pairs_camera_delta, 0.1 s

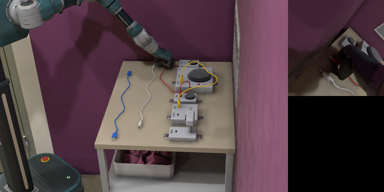R 106 -140 2410, 5 80 60, 99 -11 6, 1, tips 18 35 105, 19 57 106, 7 44 68, -10 40 60, -21 40 54. Base. Camera 1981, -6 -84 -54

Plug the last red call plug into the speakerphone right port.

position x=+0 y=-3 z=-3 rotation rx=-0.5 ry=-0.4 rz=-0.7 grip=-1 thumb thumb_x=+1 thumb_y=+10 thumb_z=-5 index index_x=+1 index_y=-10 index_z=-5 middle middle_x=+0 middle_y=+0 middle_z=-2 ring ring_x=+0 ring_y=+0 ring_z=-2 little little_x=+0 little_y=+0 little_z=-1 | base forward=+0 left=+0 turn_left=+0.0
